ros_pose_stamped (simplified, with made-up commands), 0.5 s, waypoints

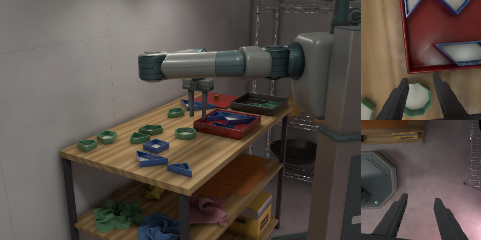R 421 -319 228, 0 1 -100, 55 -84 0, 52. L 378 435 84, 0 0 -100, -66 -75 0, 48. Base. Camera -1235 878 637, 92 -21 -33, -22 -97 -1
right_pose: {position: {x: 0.4206, y: -0.3187, z: 0.2277}, orientation: {x: -0.958, y: -0.286, z: -0.001, w: 0.002}}
right_gripper: {position: 0.0522}
left_pose: {position: {x: 0.3782, y: 0.4353, z: 0.0841}, orientation: {x: 0.936, y: -0.353, z: 0.001, w: 0.001}}
left_gripper: {position: 0.0482}
base: {forward: 0.0000, left: 0.0000, turn_left: 0.000}

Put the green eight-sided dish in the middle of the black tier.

right_pose: {position: {x: 0.4211, y: -0.3195, z: 0.2275}, orientation: {x: -0.959, y: -0.283, z: -0.003, w: 0.003}}
left_pose: {position: {x: 0.3478, y: 0.4997, z: 0.0821}, orientation: {x: 0.937, y: -0.350, z: 0.001, w: 0.001}}
base: {forward: 0.0002, left: 0.0000, turn_left: -0.001}
